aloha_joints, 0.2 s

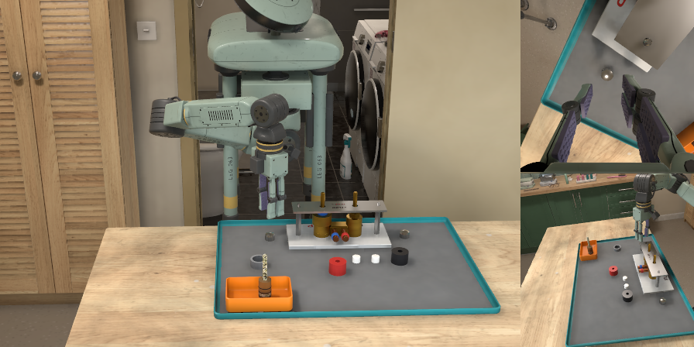R joints 67 109 -67 113 -63 103 -69, 624 -37 95, 0 0 -100, 84 54 0, 39. Torso joints 579. Base. Camera 2307 -104 879, -92 2 -38, 3 100 0
[1.161, 1.898, -1.166, 1.968, -1.105, 1.793, -1.211, 0.33, 0.579, 0.000, 0.000, 0.000]

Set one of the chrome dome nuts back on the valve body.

[1.171, 1.864, -1.218, 2.022, -1.152, 1.744, -1.197, 0.33, 0.579, 0.000, 0.000, 0.000]
